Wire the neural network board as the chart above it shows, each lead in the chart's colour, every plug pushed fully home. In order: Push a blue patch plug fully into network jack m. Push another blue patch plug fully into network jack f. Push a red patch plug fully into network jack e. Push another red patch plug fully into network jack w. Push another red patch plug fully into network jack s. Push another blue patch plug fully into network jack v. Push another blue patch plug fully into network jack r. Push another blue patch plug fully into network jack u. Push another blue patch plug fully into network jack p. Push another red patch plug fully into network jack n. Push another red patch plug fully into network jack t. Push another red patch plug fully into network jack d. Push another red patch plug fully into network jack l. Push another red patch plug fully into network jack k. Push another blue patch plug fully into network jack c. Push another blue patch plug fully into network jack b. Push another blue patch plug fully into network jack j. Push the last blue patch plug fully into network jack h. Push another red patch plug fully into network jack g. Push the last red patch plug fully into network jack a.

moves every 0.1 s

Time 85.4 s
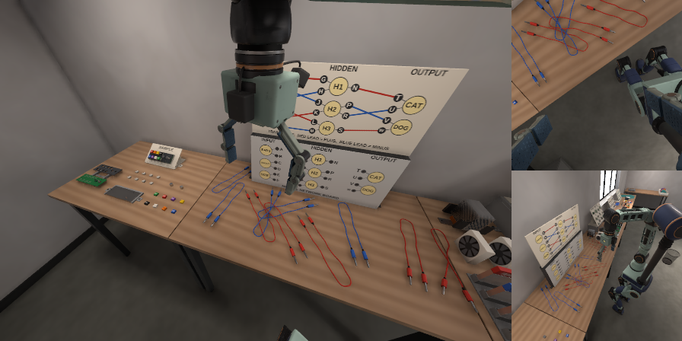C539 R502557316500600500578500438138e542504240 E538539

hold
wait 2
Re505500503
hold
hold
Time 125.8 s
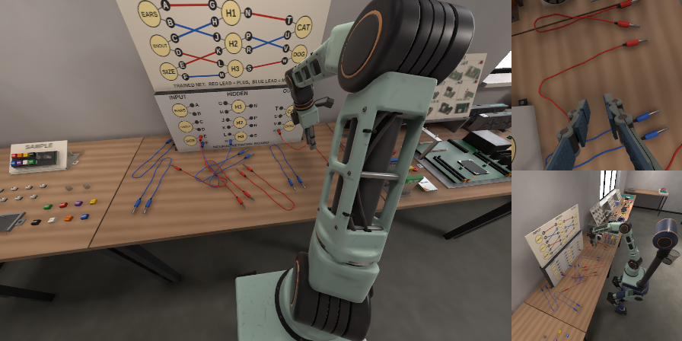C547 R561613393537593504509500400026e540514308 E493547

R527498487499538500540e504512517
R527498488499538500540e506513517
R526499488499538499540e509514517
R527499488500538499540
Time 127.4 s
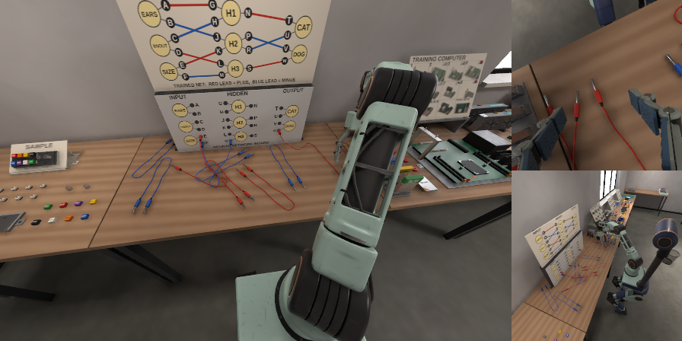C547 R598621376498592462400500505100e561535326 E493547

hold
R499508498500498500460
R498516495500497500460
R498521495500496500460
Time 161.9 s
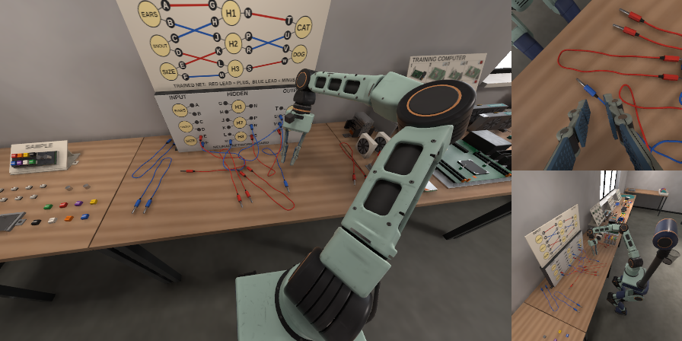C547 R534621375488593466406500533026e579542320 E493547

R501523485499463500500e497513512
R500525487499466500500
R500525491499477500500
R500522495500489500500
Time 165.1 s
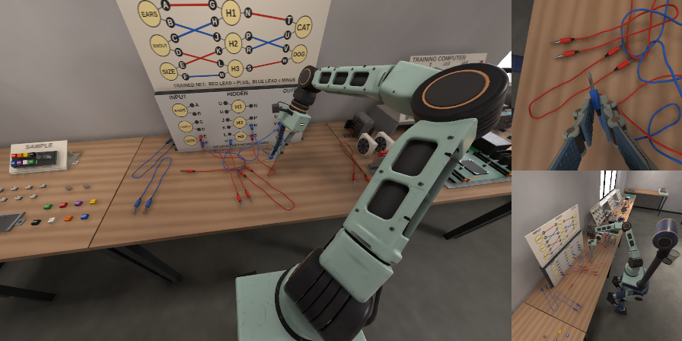C547 R521616380467593482453500588012e577533313 E493547

R485485514500540500500
R485486515500540500500e486475479
R484486515500540501500
R484487515500540501500
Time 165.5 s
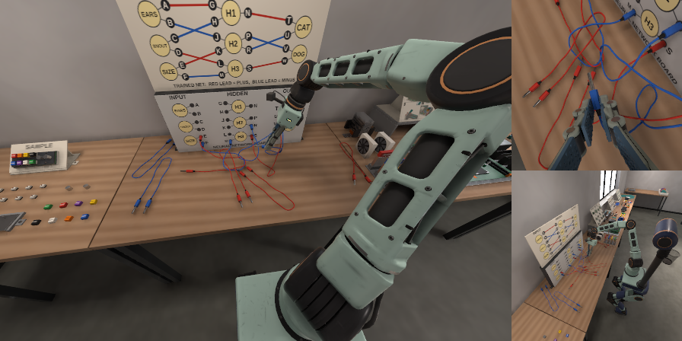C547 R514609388462592508521500598012e570522304 E493547

R484487515500540500500
R484488516500539500500
R484489517500540500500
R485490517500540500500
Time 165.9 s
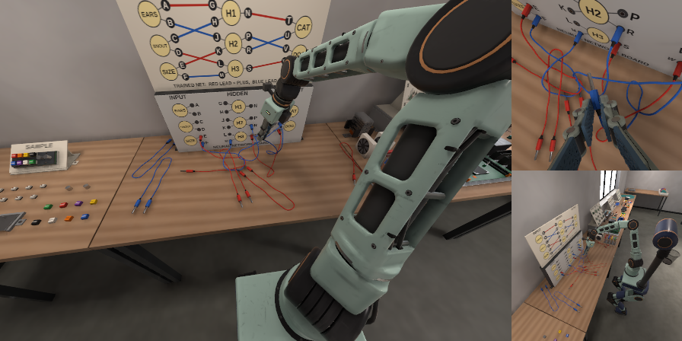C547 R508605394471592526567500574013e554511297 E493547

R486491518500540500500
R487492519500538500500
R486494524500532500500
R486498528500525500500
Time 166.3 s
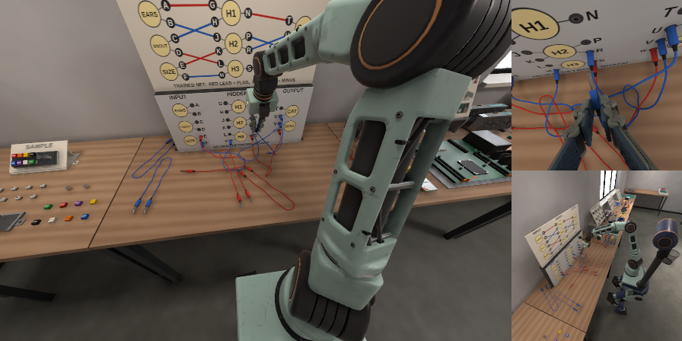C547 R501601405491592537597500523013e539509299 E493547

R491503525500514500500
R495504519
R498502510
hold
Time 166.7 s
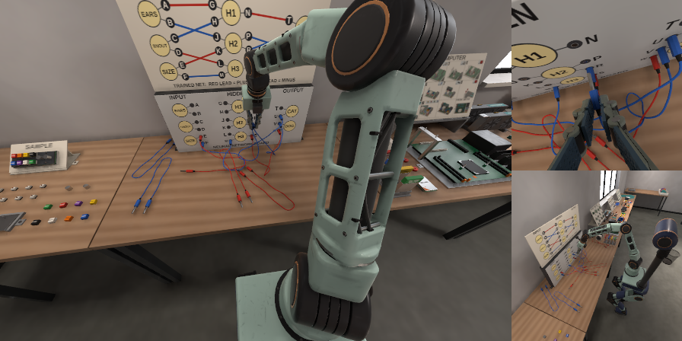C547 R499602412494592538599500515013e536513307 E493547

hold
R500500500
R500501501
R499500505500501500500
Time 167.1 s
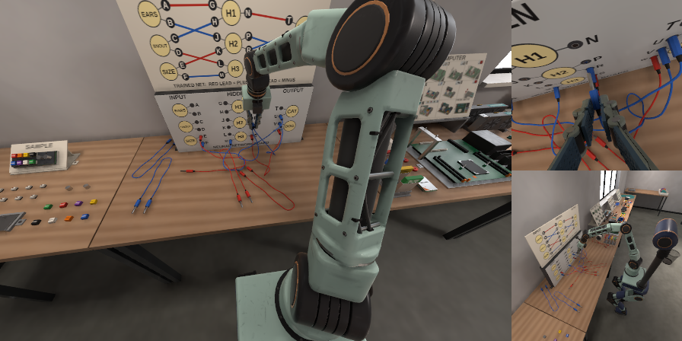C547 R499602412494592538599500515013e536513307 E493547

R498500510500502500500
R498500511e502506510
R499500509
R499499509
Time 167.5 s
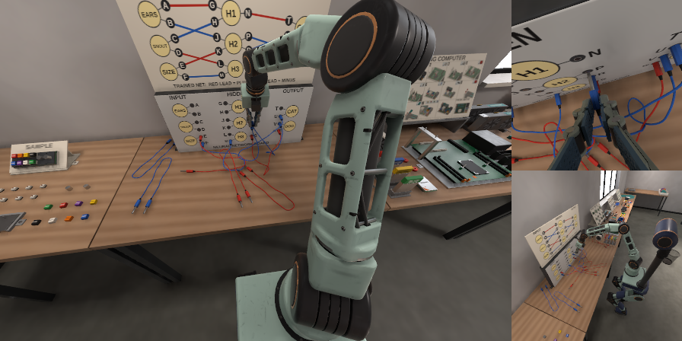C547 R498603416495592538599500513013e536516311 E493547

R498499510501500500500
R499500510
R499500510502500500500
R498500512503500500500
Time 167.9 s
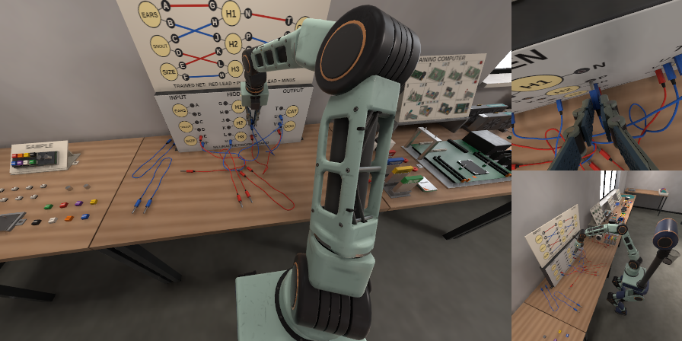C547 R497603421495592539599500513013e535518314 E493547

R498500514
R498499513502500501500
R498499515
R498499514
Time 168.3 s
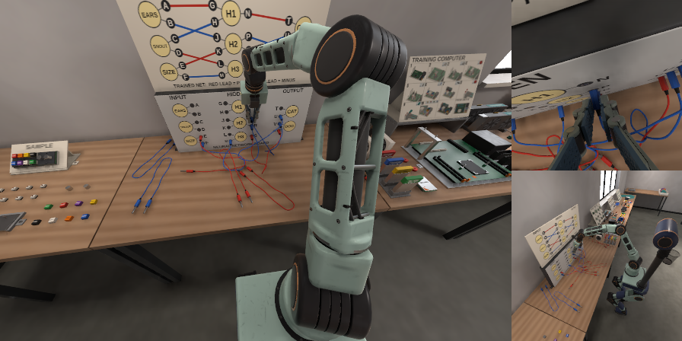C547 R496603424495592539599500513012e535520318 E493547

R499499511
R499499507502500500500
R500499503501500500513
R500499502
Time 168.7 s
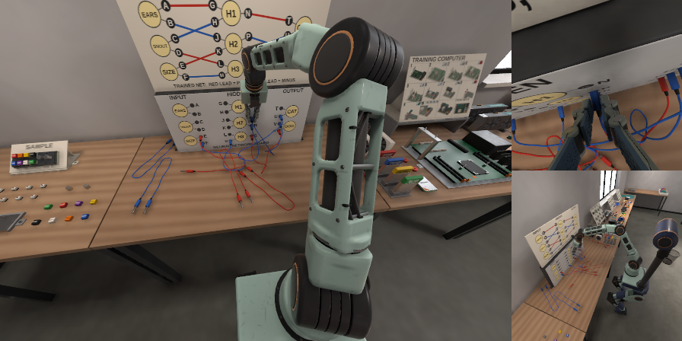C547 R497602424495592538599500513015e534521318 E493547

R500500499500500500500
hold
hold
hold
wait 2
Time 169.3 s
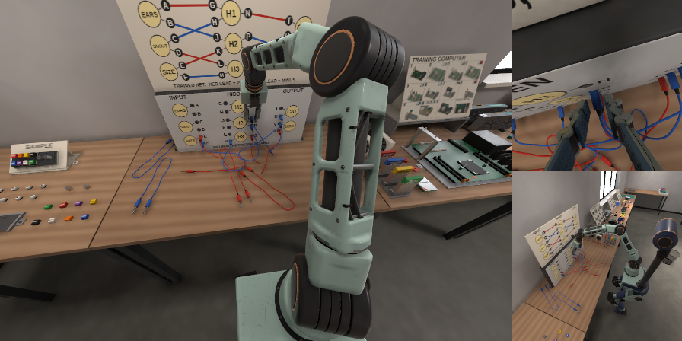C547 R497603424495592538599500513026e534520318 E493547

R501491491
R503483481500501500500
R506482466500504500500
R511490457500510500500
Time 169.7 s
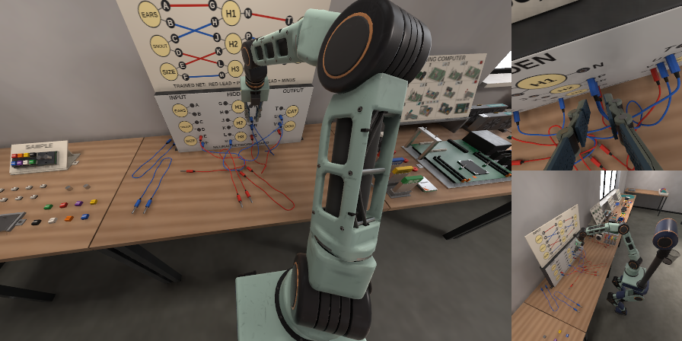C547 R498598418495592539599500512026e535514309 E493547

R523499459499522500500
R536507466499534500500
R542511476499539500500
R543510482498540500500
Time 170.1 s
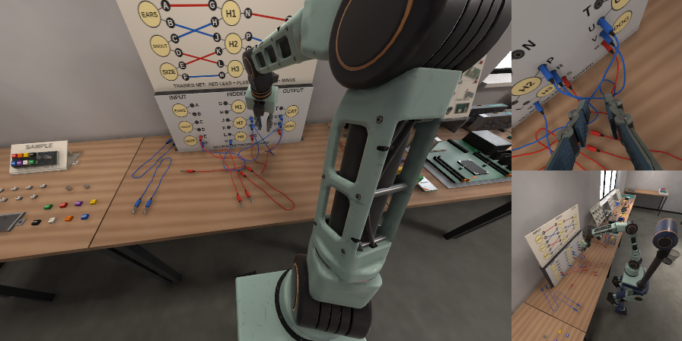C547 R512599400513592538594501466026e531507295 E493547

R543510486498540500500e499503506
R544511488499540500500
R544511489499540499500
R543511489499540499500
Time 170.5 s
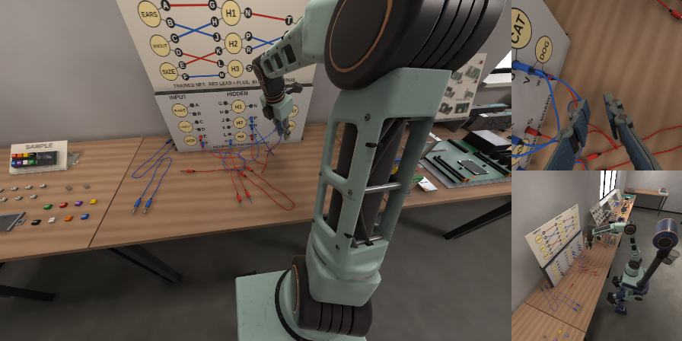C547 R531603395531592523558501418026e531508298 E493547

R543512490499540500500
R545511490499541500500
R544511491499540500500
R542511492500539500500
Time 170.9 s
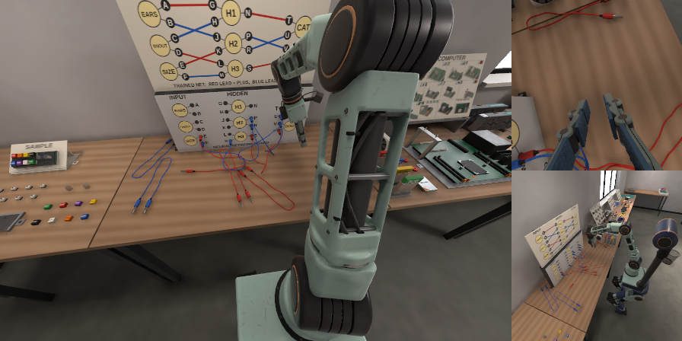C547 R551608390538593500499500400026e532513307 E493547

R543511492500540499500
R543512492499540499500e517519525
R542512492499539500500
R544512492500539500500
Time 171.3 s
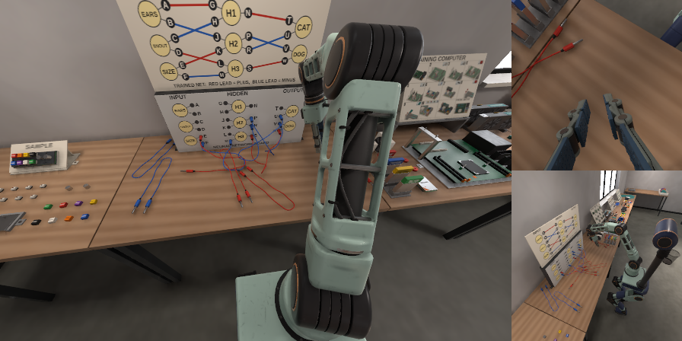C547 R570613386531592477442500419026e539521318 E493547

R543513492500540500500
R541514493500539500500
R541514493500539500500
R542515493500539500500
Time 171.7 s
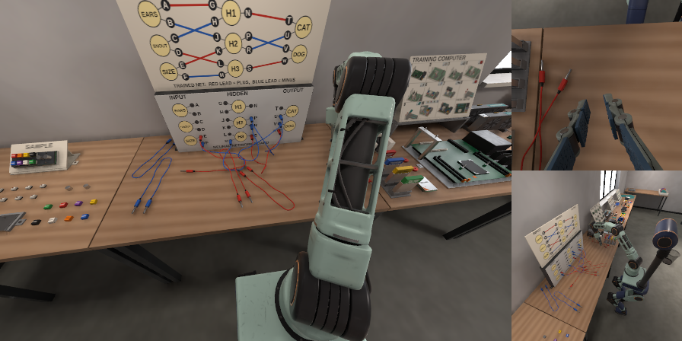C547 R586618383515592465408500461026e550533328 E493547

R542517493500538500500
R541519493500537500500
R538521494500530500500
R533522495500521500500
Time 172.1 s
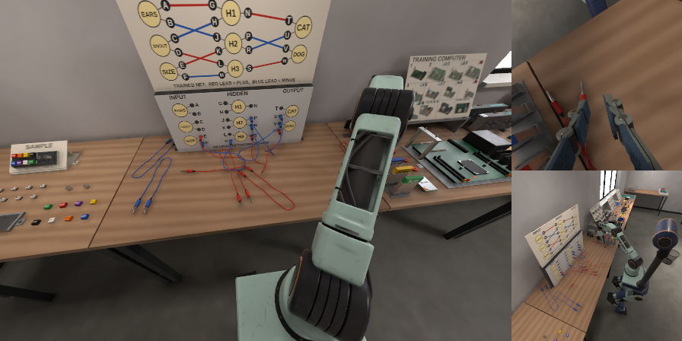C547 R606627379491592463402499522026e566547332 E493547

R523523496500512499500
R514520497
R506511499
R502504500501500500500
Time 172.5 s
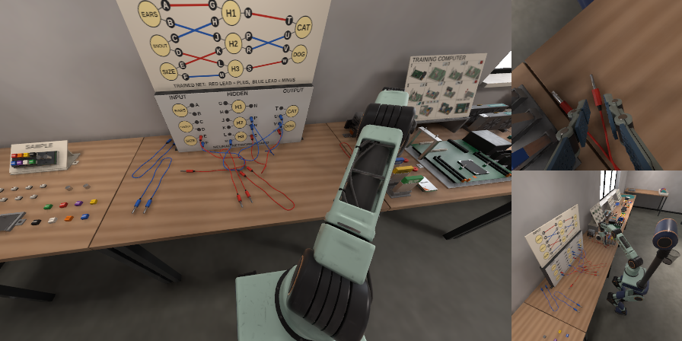C547 R613635378488592464405500532026e571554333 E493547

hold
hold
R498506498e501497498
R497512496e501496497
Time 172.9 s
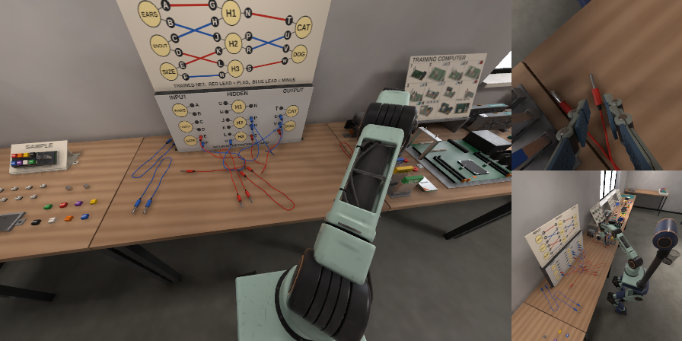C547 R613636378487593464405500532026e572553332 E493547

R498515496
R498515498
R499512500
R500507500500500500474
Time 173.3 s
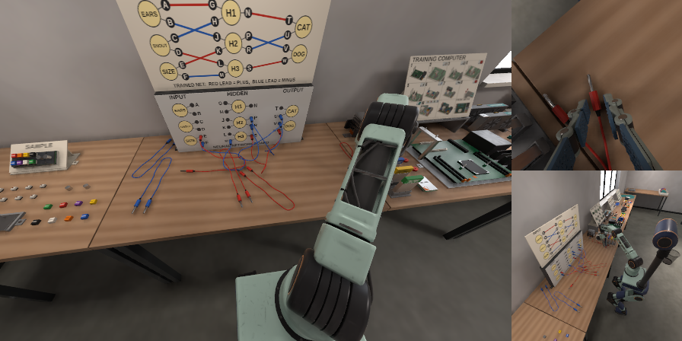C547 R612642377487593464405500532026e572554332 E493547

R501504500
hold
R500500500
hold
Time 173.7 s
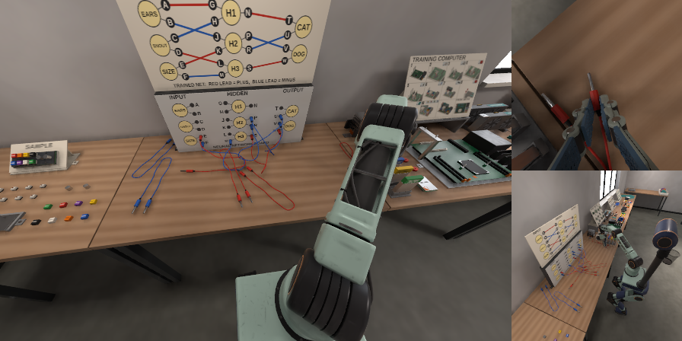C547 R612643377487593464405500532013e572554333 E493547

hold
R500498500
R498488500
R496476501500498500500
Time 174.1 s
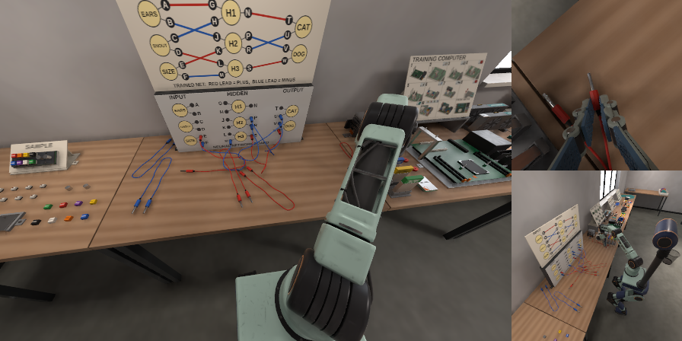C547 R612641376487593464405500532013e571553332 E493547

R488465504500491500500
R479459506500482500500
R472460507500471499500
R468466508499463499500
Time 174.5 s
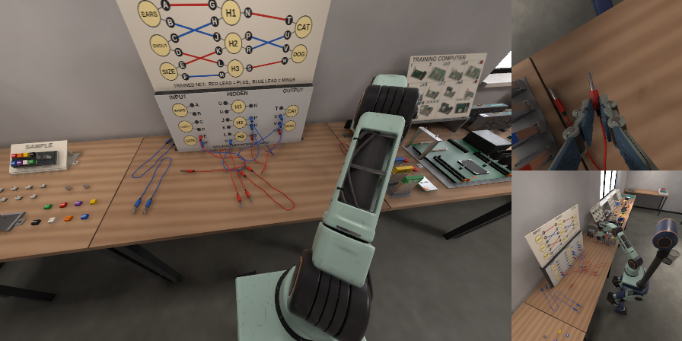C547 R604625379498593463400500506013e562542330 E493547

R465472509499460499500
R463476509500459500500e470468484
R463479509500460500500e474469480
R462481509500461500500
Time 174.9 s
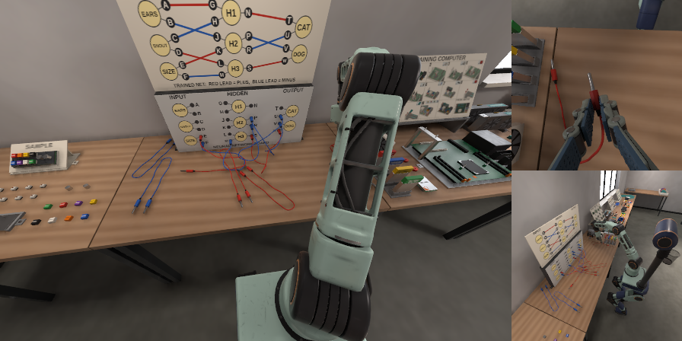C547 R588614383521593468415501447013e548528324 E493547

R459482509500460500500
R460483508500460500500
R461484508500460501500
R459484508500460501500
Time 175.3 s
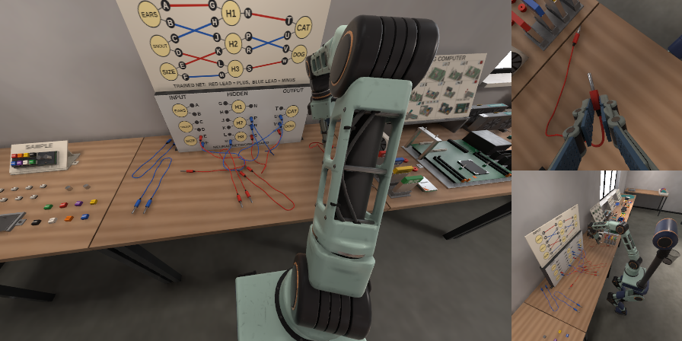C547 R570606387535592486463500407013e538517313 E493547

R458485508500461501500
R458486509500461501500
R458485508501460500500
R458486508501460501500
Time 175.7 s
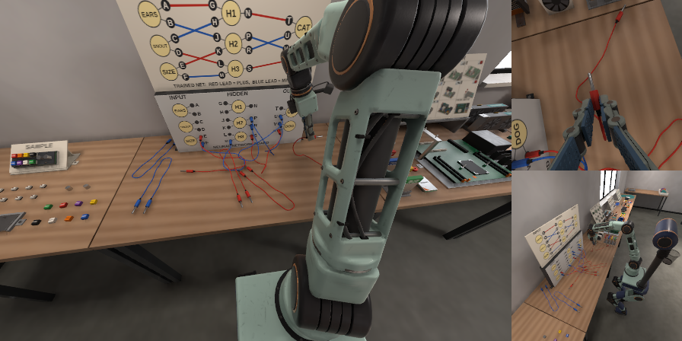C547 R552600391537592509523500403013e533510300 E493547

R458486509500460501500
R459487509500460500500
R457487509500460500500
R456487509500460501500
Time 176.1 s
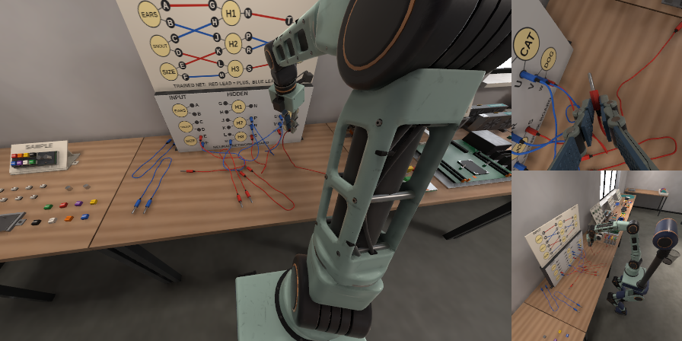C547 R533594395525592528575500434013e532506292 E493547

R457487511500459501500e505498492
R458488513501459501500e507500498
R458489515501462501500
R456490517500465500500
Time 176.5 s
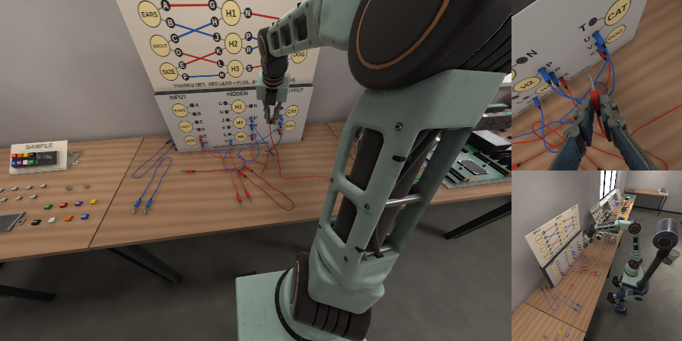C547 R516589400507593537598500482013e534506291 E493547

R460493519500475500500
R468497521500487501500
R478501520
R488504517501499500500
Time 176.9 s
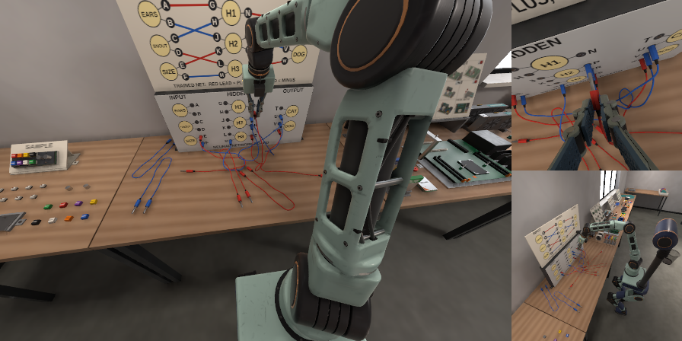C547 R499587409495593536599500514013e534510302 E493547

R495502510
hold
hold
hold
